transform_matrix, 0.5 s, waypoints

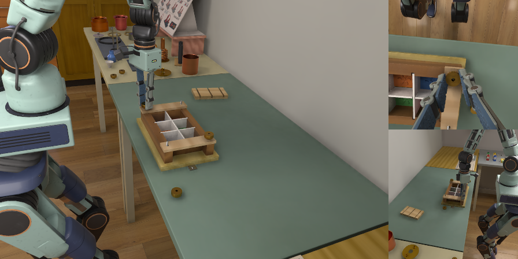R 338 115 93, 0 0 -100, -35 94 0, 25. Base. Camera 98 -815 564, 36 78 -51, 92 -38 6
matrix: -0.937 -0.349 -0.002 0.338 -0.349 0.937 0.001 0.115 0.002 0.002 -1.000 0.093; gripper: 0.025
base: 0.000 0.000 0.000

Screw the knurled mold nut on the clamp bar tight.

matrix: -0.999 -0.050 -0.001 0.338 -0.050 0.999 0.001 0.116 0.001 0.001 -1.000 0.093; gripper: 0.000
